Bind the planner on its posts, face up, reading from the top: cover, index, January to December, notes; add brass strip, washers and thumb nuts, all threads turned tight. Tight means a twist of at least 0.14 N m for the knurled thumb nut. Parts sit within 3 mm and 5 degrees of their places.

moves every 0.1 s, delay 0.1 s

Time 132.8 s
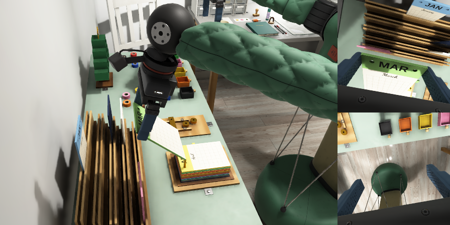C538 R541593508500600500476500597110e562575626 L486601373472596496484500599104e618568326

L527536523503500481500
L528539524503500482500
L529540525503500482500
L529540525504500481500e480519511
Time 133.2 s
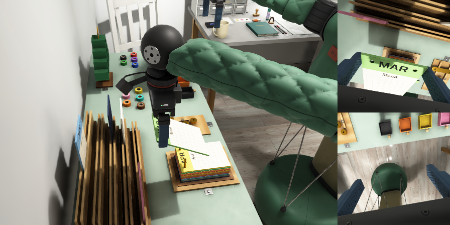C538 R541593508500600500476500597110e562575626 L497617383499600499484500599104e613572329

L529540525504500481500e481519511
L528538524503500481500e481520512
L525537522503500483500e481523512
L519536517503500485500e480524513
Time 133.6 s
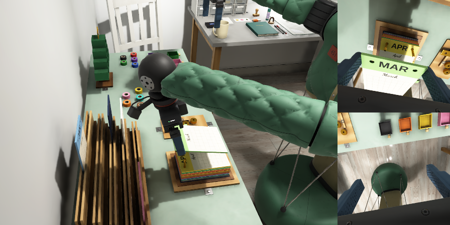C538 R541593508500600500476500597110e562574626 L509634393527596504484500599104e608579331

L512529509502499488500
L506521503501500492500
L503512501501500496500
hold
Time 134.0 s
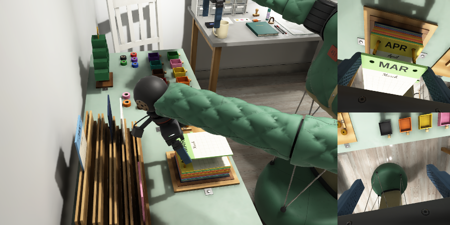C538 R541593508500600500476500597110e562574626 L513646397541591506484501599104e603586334

hold
hold
hold
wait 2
L501499499
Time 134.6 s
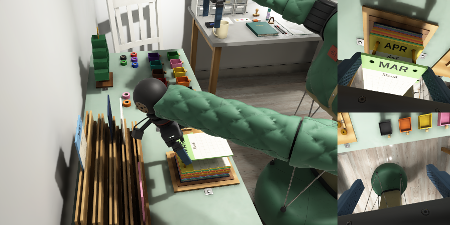C538 R541593508500600500476500597110e562574626 L513647397542591507484500599104e603587334

hold
hold
L501498499
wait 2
L501500500
L501502500
L501504500
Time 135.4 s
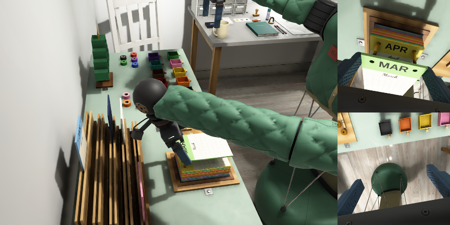C538 R541593508500600500476500597110e562574626 L513647396542591507484500599104e603587334

L502504500
L502504500
L501503500
L501503500
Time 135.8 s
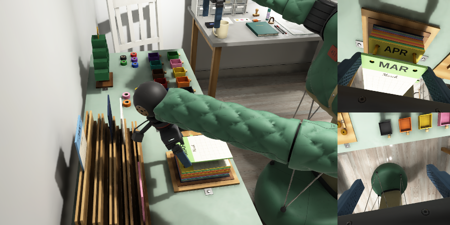C538 R541593508500600500476500597110e562574626 L513649396542591507484500599104e603588334

L501504500
L501504499
L501503499
L501503500
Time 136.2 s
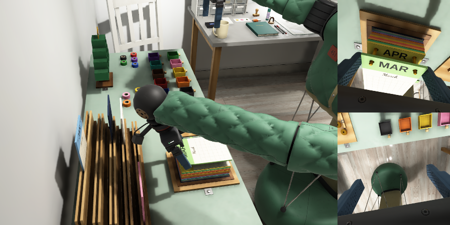C538 R541593508500600500476500597110e562574626 L513651396542591507484500599104e603589334

L501503500
L501503500
L501503500
L501504500
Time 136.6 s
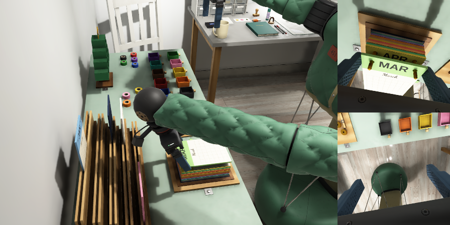C538 R541593508500600500476500597110e562574626 L513653396542591507484500599104e603590334

L502503499
L502501499
hold
L501499500
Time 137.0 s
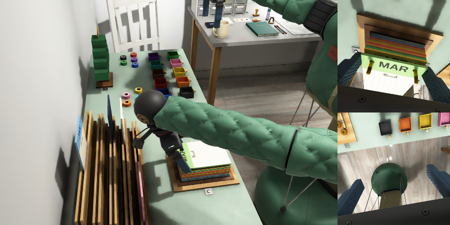C538 R541593508500600500476500597110e562574626 L513655396542591507484500599104e603591334

hold
L501499500500500500510
hold
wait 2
L501497500
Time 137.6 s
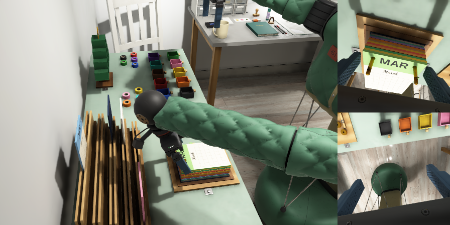C538 R541593508500600500476500597110e562574626 L513655396542591507484500599110e602591334

L501492500500500501500
L501485500500500503500e499494502
L501477499499500508500e505488497
L501472499498500513500
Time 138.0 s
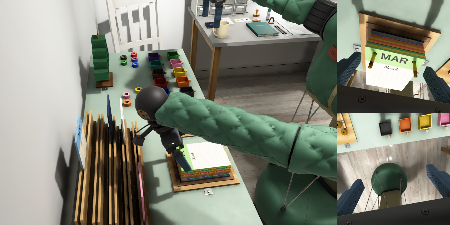C538 R541593508500600500476500597110e562574626 L513652396539592507484500599110e603590333

L500472496497500516500
L496476492497500518500
L493484488497500518500
L491488485497500519500
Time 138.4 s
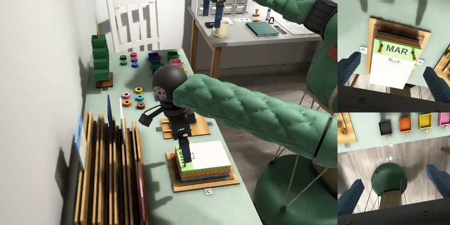C538 R541593508500600500476500597110e562574626 L511640393512599502484500599110e613582326

L490492482497500519500
L489493482497500519500e517499488
L489493481497500519500e516500489
L489492481496500519500
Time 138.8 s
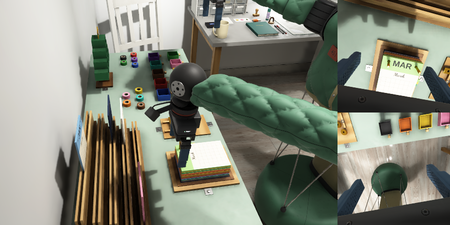C538 R541593508500600500476500597110e562574626 L507638387488599498484500599110e620582321

L489493481496500519500
L489493481497500519500
L489493481497500519500
L489492481497500519500
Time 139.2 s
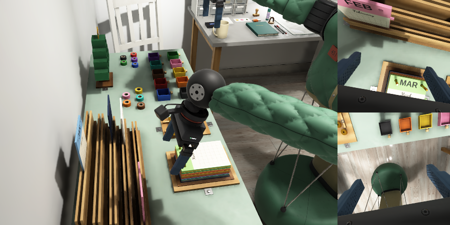C538 R541593508500600500476500597110e562574626 L501636378460592494484500599110e629583315

L490491482497500519500
L490491482496500519500
L489491482496500519500
L490491482497500519500
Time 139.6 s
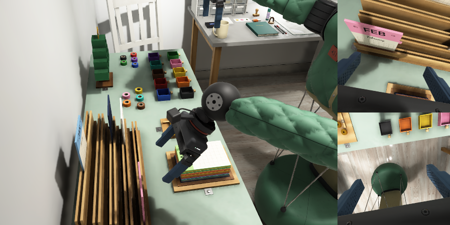C538 R541593507500600500476500597110e562575626 L496632370437577490484500599110e638587309

L490490482497501519500
L491490481496500519500
L491491483497500518500
L493491486497500516500e507513496
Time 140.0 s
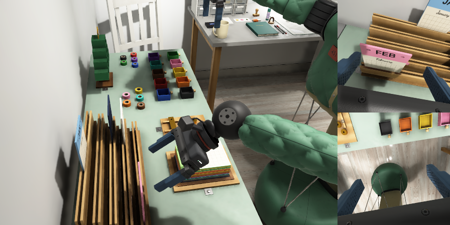C538 R541593507500600500476500597110e562575626 L492629362418556487484500599110e645592305

L495492490498500512500
L497495494499500508500
hold
hold
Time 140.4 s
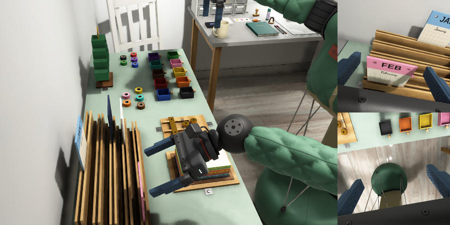C538 R541593507500600500476500597110e562574626 L489627358411542486484500599110e649596304

hold
hold
L501498501
L501497502
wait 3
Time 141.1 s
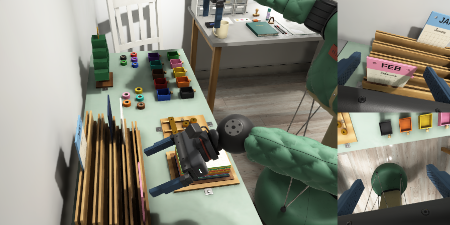C538 R541593507500600500476500597110e562574626 L489627358410542486484500599110e649597304

L498500501
L495503500
L492507499
L490511499
L491513499
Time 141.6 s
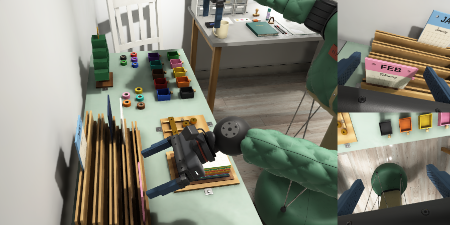C538 R541593507500600500476500597110e562574626 L487629358410542486484500599110e647598304

L494513500
L497511501
L499507500
L500502500
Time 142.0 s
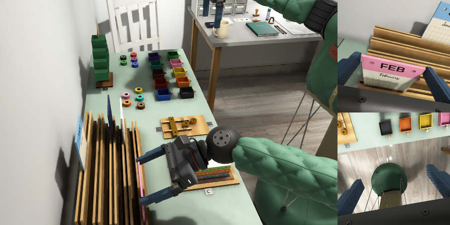C538 R541593507500600500476500597110e562574626 L484635358411542486484500599110e644600305

L500499500499500500500
hold
L501498501
L501498501500500500490
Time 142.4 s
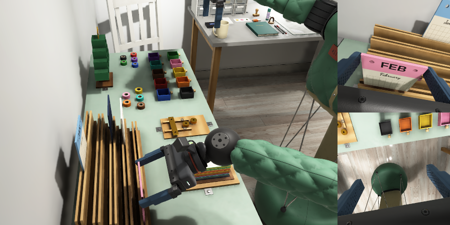C538 R541593507500600500476500597110e562574626 L483636357411542486484500599110e644601306

hold
hold
hold
L501497501
L501492501
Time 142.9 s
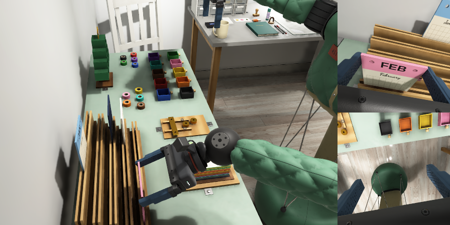C538 R541593507500600500476500597110e562574626 L483636357411542486484500599104e644601306

L501486501
L501479501
L501474501e494489503
L501468501e495485503
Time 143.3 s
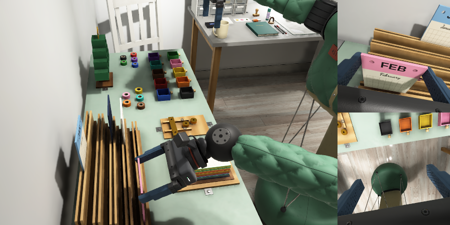C538 R541593507500600500476500597110e562574626 L483631357411542486484500599104e644599305

L501462501
L501453502500500499500
L502450503501500497500
L504465505502500491500
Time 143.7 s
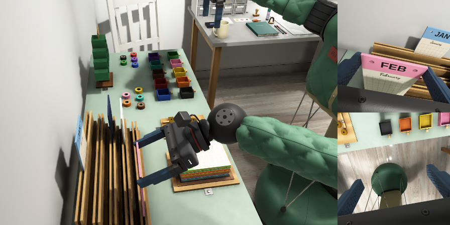C538 R541593507500600500476500597110e562575626 L483616358411543486484500599104e645592306

L505484507503500484500
L506498509503500482500
L506504510503500482500
L507506509503500481500
